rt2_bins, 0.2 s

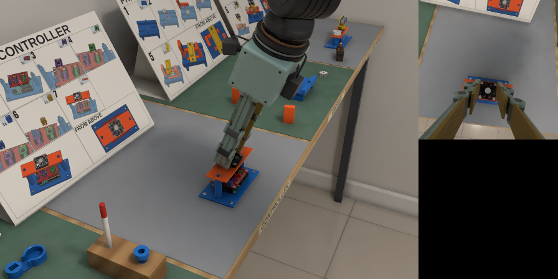R 981 -315 87, 34 0 -94, 0 -100 0, 38. Camera 661 365 587, 40 -74 -54, -88 -47 -1

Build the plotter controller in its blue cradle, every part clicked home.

0 128 128 128 128 128 128 177
